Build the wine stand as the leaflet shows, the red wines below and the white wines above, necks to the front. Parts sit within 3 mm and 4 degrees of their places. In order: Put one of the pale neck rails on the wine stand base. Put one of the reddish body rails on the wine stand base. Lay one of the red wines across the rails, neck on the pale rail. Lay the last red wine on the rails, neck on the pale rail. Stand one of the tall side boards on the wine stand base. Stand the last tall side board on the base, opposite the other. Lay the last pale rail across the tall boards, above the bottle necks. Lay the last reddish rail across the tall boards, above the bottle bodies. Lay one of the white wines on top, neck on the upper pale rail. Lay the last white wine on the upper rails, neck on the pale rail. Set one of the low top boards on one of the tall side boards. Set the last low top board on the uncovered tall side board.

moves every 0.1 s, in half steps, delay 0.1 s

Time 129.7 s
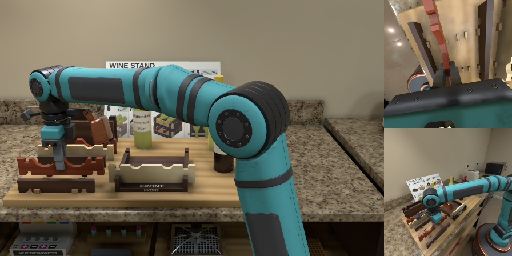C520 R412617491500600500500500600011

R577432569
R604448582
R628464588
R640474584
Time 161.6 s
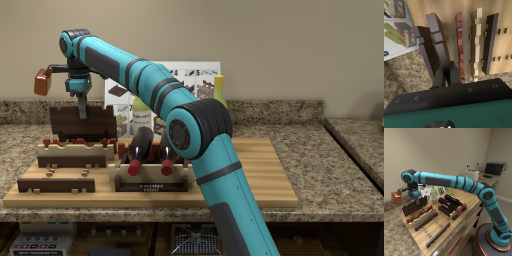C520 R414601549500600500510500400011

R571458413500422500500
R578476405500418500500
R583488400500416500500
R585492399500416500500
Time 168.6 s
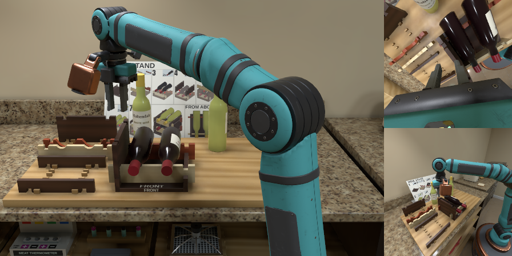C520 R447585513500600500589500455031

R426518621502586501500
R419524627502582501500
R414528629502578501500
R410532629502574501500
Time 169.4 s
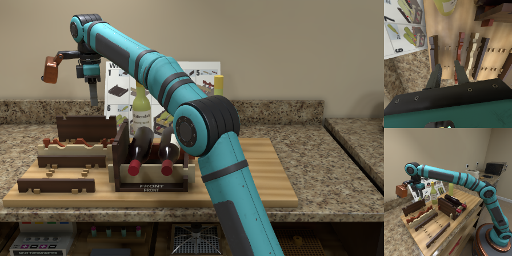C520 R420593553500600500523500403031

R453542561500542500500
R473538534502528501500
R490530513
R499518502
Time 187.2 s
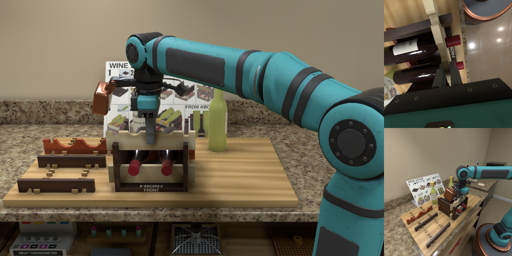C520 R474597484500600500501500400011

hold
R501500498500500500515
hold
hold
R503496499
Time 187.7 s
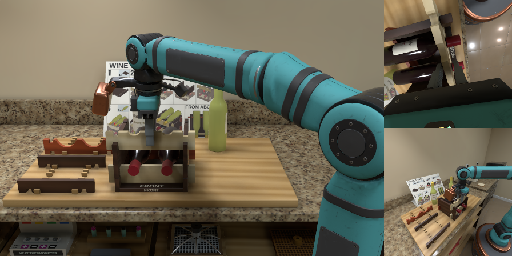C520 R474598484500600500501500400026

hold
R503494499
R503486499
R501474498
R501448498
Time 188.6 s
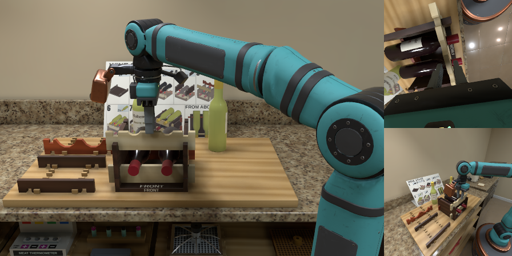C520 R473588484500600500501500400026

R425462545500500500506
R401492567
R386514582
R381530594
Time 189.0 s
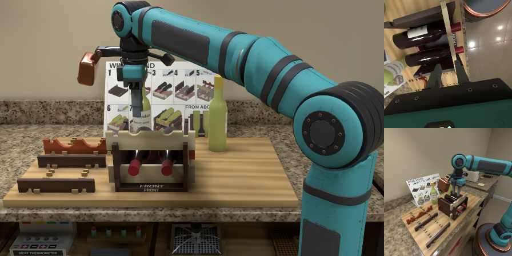C520 R463580490500600500501500400032

R381540598
R385546600
R389552601
R392556603
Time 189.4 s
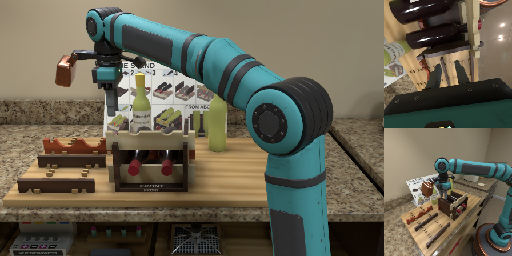C520 R444585506500600500501500400032

R394560603
R397564602
R402566600
R412568591
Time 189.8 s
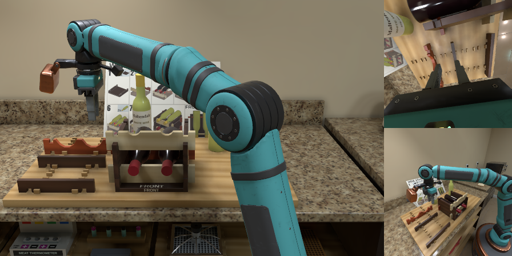C520 R427595522500600500501500400032

R426568580
R445566559
R464560539
R483548521
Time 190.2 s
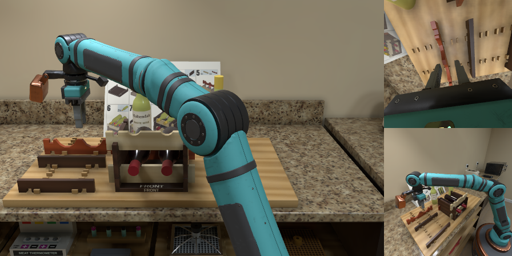C520 R414606536500600500501500400032

R494534508
hold
hold
hold
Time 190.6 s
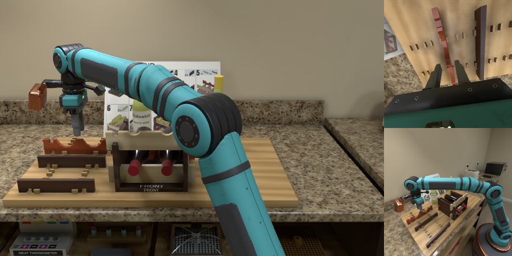C520 R411613538500600500501500400032

hold
R501508498500502500500
R501522498
R501544498
R501558498
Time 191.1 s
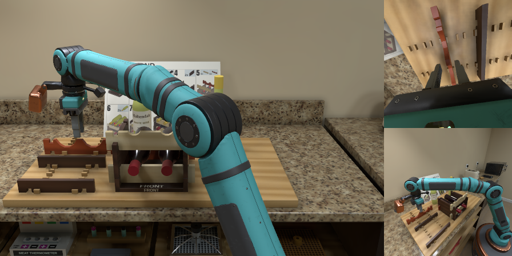C520 R411615538500600500500500400032

R503558497
R503546497
R503526497
R503510499499500502468
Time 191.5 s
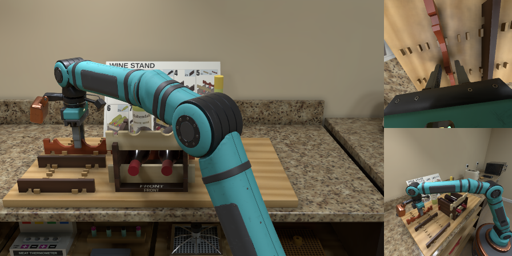C520 R411624538500600500500500400032

hold
hold
hold
R501496498
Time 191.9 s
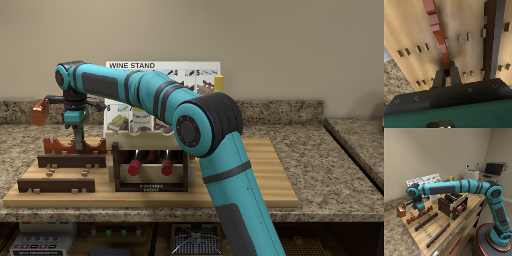C520 R411625538500600500500500400011

R501484498
R503468499
R507438499
R514410497
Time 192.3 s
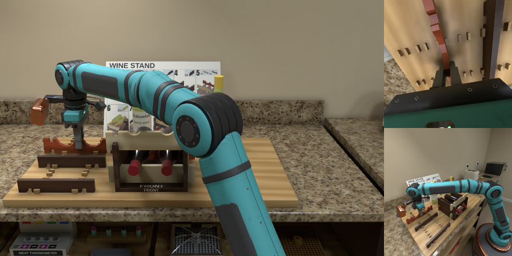C520 R411624538500600500500500400012

R538386496
R567376495
R599378491
R621386485
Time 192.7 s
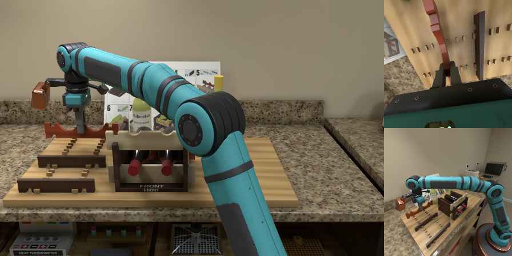C520 R415609538500600500500500400012

R637402479
R643414473501500498500
R648426466
R651436459
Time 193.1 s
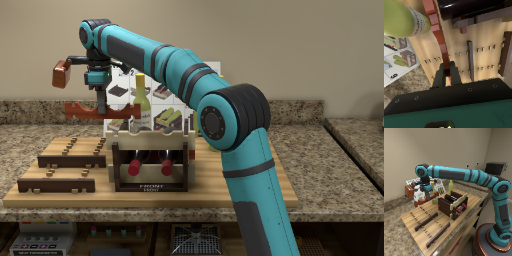C520 R435593536499600500500500400012

R651446450
R645458443
R627476438
R609494441
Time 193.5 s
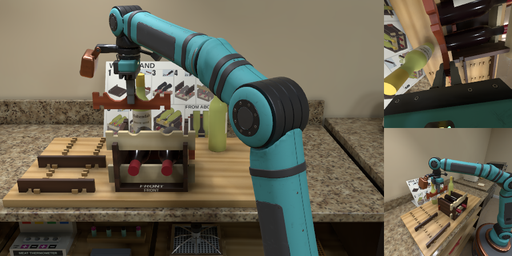C520 R458584529500600500500500400012

R578516452
R552532468
R527538481
R510532491
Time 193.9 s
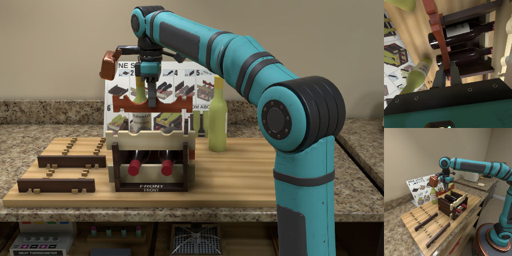C520 R473585521500600500500500400012

R504518495
hold
hold
hold
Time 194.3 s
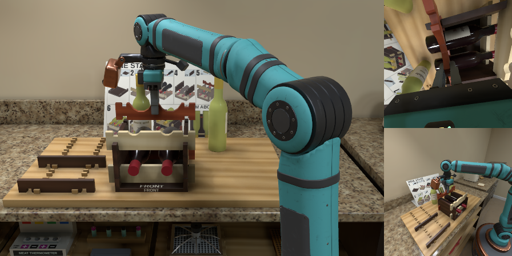C520 R474590520500600500500500400012

R503498497
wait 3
R501500498
R501504498500498500500
R501508498
R501512498
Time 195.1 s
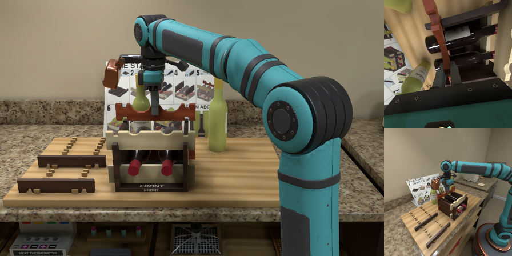C520 R474591520500600500500500400012

R501512498
R501512498
R503512499
R503512499
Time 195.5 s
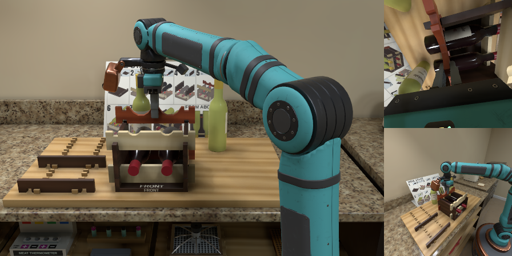C520 R473593520500600500501500400012

R503512499
R503512499
R503514499
R503514497
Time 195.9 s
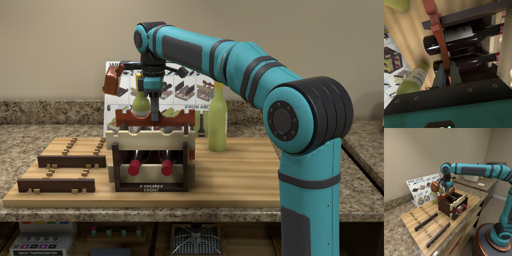C520 R473595520500600500501500400012

R503514497
hold
R501504498
hold
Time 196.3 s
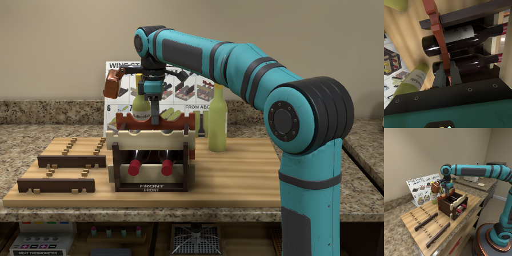C520 R474598520500600500501500400012

hold
hold
R503500499499500502514
hold
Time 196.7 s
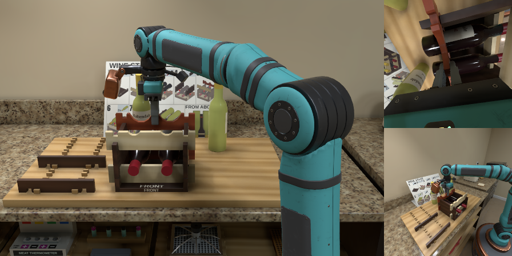C520 R473598520500600500501500400012

hold
hold
hold
R503494499
R503486499
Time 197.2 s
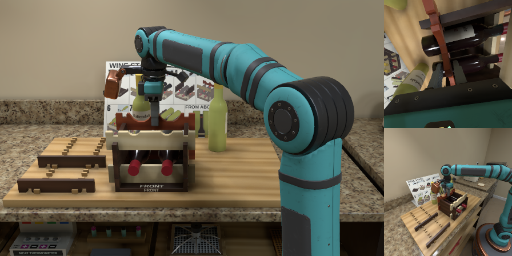C520 R473598520500600499501499400026

R503472499
R502446496
R503418497501498498500
R513394495503494493500
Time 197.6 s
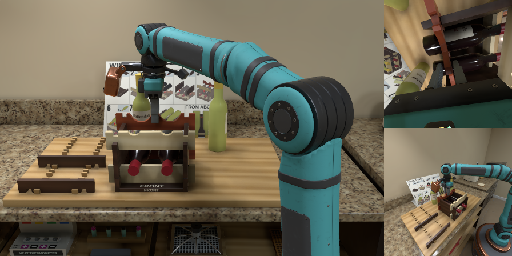C520 R474595520500600500501500400026

R524384495505490483500
R528398496509482473500
R522420500513474464500
R497454512518466458500
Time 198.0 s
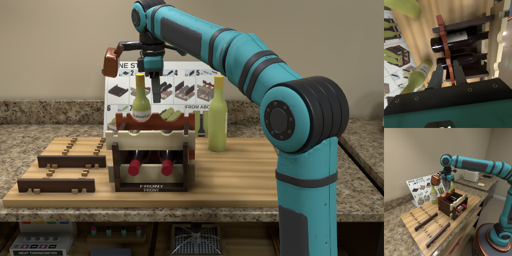C520 R476578520506600502505502400026

R470480526521464450540
R435506542519466445540
R409526558518472440540
R393540566514478441529
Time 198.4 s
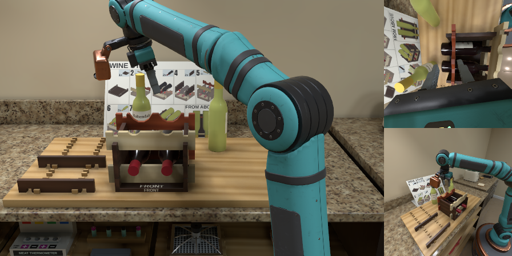C520 R473573523529594515525508403055

R388548571513484443500
R393556575511488448500
R405562578509490452500
R432570576508490460500
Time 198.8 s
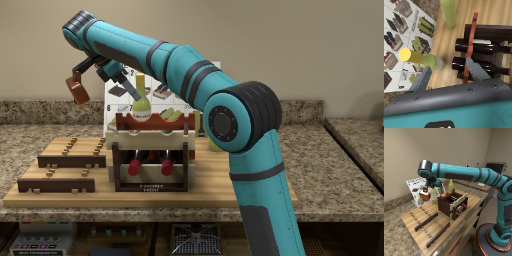C520 R456581534555580526537505407084

R462572571507492468500
R497566555507494479500
R520556541
R528540527502498494500
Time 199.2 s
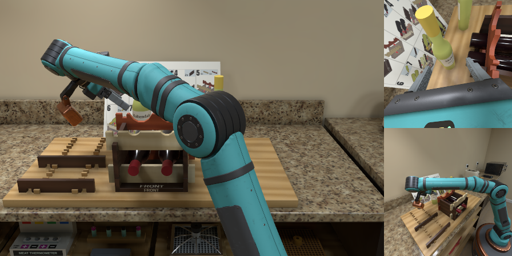C520 R447592546568566531541500409084

R526526515
hold
hold
R504500500
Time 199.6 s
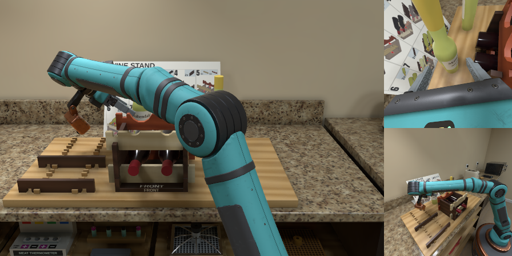C520 R450598550570564532542500409084

R503498499
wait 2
R508502501
R517510505
R532524511
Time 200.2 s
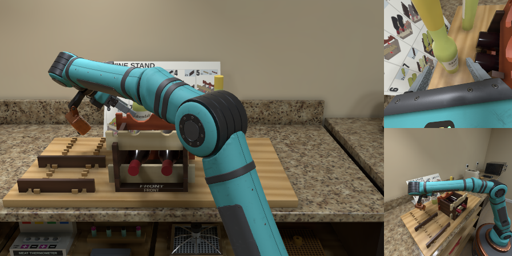C520 R451598550569564532542500409084

R546538519500498500500
R554546522
R554544522
R545534517
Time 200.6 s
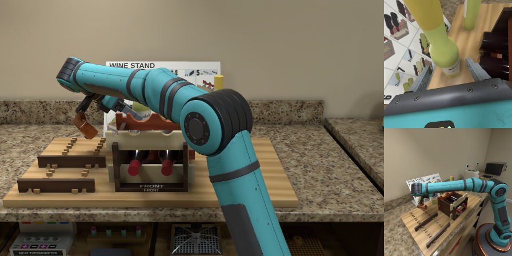C520 R456604553569564533543500410084

R532524511
R519514506
R510506502499500502460
R504500500499500502460
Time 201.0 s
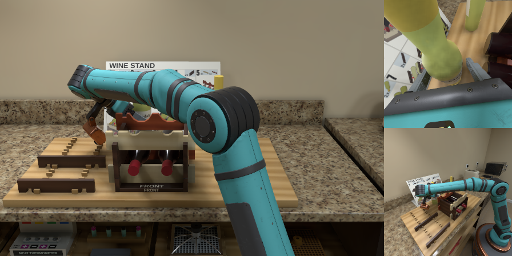C520 R462609555569564533543500410084

R503496499500500500460
R503496499500500500460
R503494499500500500490
R503484499502500501490
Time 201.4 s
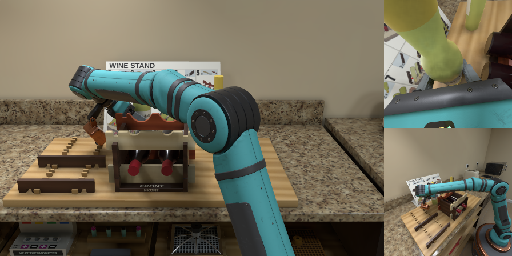C520 R462609555569564533543500410059

R503470497504502502490
R504444495511508509500
R506424492522514520500
R508412486538524533500
